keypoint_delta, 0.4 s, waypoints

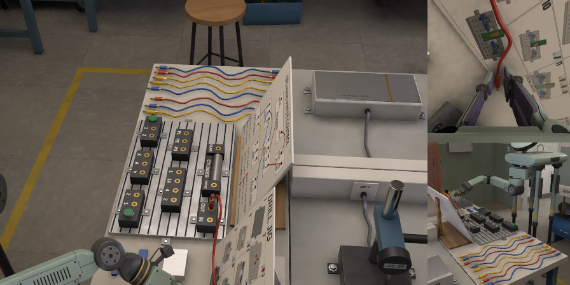R -58 1162 695, 79 59 -17, 42 -71 -56, 20. Base. Camera 1199, -1 68 73, 100 2 0

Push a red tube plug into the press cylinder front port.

R505504499500499499500499499
